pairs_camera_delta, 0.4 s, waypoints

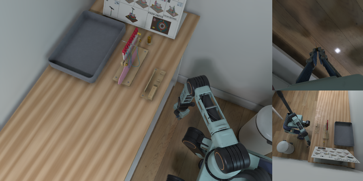R 303 190 1798, 3 44 90, 57 73 -37, 7. Base. Camera 1825, -3 -45 -89

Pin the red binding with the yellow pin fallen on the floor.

position x=-19 y=-38 z=-56 rotation rx=+0.4 ry=+10.0 rz=+19.9 grip=-7 | base forward=+0 left=+0 turn_left=+0.0
